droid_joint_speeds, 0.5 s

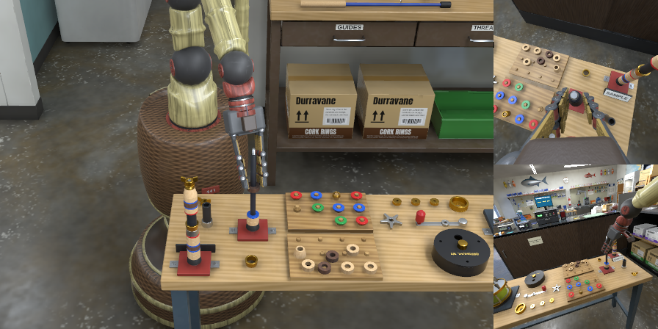R joints 1 -11 33 103 0 28 0, 599 -4 172, 44 0 -90, 0 -100 0, 30. Torso joints 52. Base. Camera 1798 -462 1153, -76 28 -59, 34 94 0

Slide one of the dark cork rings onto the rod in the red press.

[0.00, 0.10, 0.14, 0.04, 0.00, -0.28, -0.01, 0.84, 0.000, 0.000, 0.000, 0.000]
